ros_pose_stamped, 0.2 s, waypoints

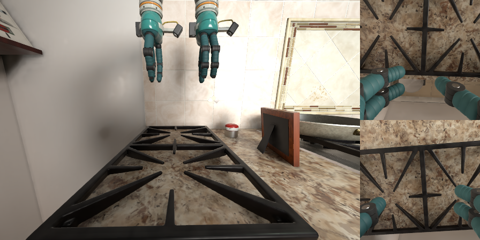R 565 -72 252, 0 -1 -100, -100 0 0, 82, tips 0 -50 146, 12 49 147, -12 49 147. L 566 76 253, 0 0 -100, -100 0 0, 35, tips 0 27 145, 12 -26 147, -12 -26 147. Base. Head 0 10. Camera 201 0 188, 98 0 -18, 0 -100 0
right_pose: {position: {x: 0.5655, y: -0.0722, z: 0.2525}, orientation: {x: 0.706, y: -0.708, z: 0.004, w: 0.003}}
right_gripper: {position: 0.0822}
right_thumb: {thumb_x: 0.0000, thumb_y: -0.0503, thumb_z: 0.1456}
right_index: {index_x: 0.0115, index_y: 0.0491, index_z: 0.1467}
right_middle: {middle_x: -0.0115, middle_y: 0.0489, middle_z: 0.1467}
left_pose: {position: {x: 0.5657, y: 0.0757, z: 0.2528}, orientation: {x: -0.708, y: 0.706, z: -0.001, w: 0.001}}
left_gripper: {position: 0.0353}
left_thumb: {thumb_x: 0.0000, thumb_y: 0.0266, thumb_z: 0.1452}
left_index: {index_x: 0.0115, index_y: -0.0257, index_z: 0.1466}
left_middle: {middle_x: -0.0115, middle_y: -0.0259, middle_z: 0.1466}
base: {forward: 0.0000, left: 0.0000, turn_left: 0.000}
head: {pan: -0.001, tilt: 0.181}

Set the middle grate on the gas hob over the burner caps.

right_pose: {position: {x: 0.5645, y: -0.0702, z: 0.2285}, orientation: {x: 0.706, y: -0.708, z: 0.004, w: 0.003}}
right_gripper: {position: 0.0626}
right_thumb: {thumb_x: 0.0000, thumb_y: -0.0373, thumb_z: 0.1456}
right_index: {index_x: 0.0115, index_y: 0.0371, index_z: 0.1467}
right_middle: {middle_x: -0.0115, middle_y: 0.0369, middle_z: 0.1467}
left_pose: {position: {x: 0.5637, y: 0.0767, z: 0.2288}, orientation: {x: -0.708, y: 0.706, z: -0.001, w: 0.001}}
left_gripper: {position: 0.0359}
left_thumb: {thumb_x: 0.0000, thumb_y: 0.0276, thumb_z: 0.1455}
left_index: {index_x: 0.0115, index_y: -0.0261, index_z: 0.1467}
left_middle: {middle_x: -0.0115, middle_y: -0.0262, middle_z: 0.1467}
base: {forward: 0.0000, left: 0.0001, turn_left: 0.000}
